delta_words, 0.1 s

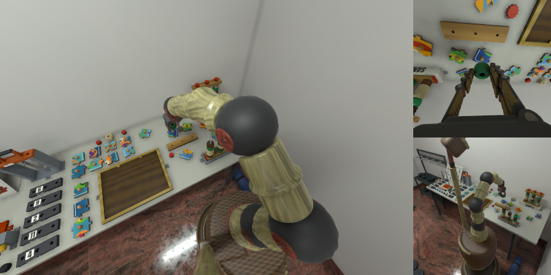R -207 668 540, -24 90 36, -83 0 -56, 42. Base. Head -9 56. Camera 827, 0 83 56, 100 0 0

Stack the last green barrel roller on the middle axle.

R right 49 up 21 near 17 tipnear 1 cw 1 tipright 1 close 10 B500500500
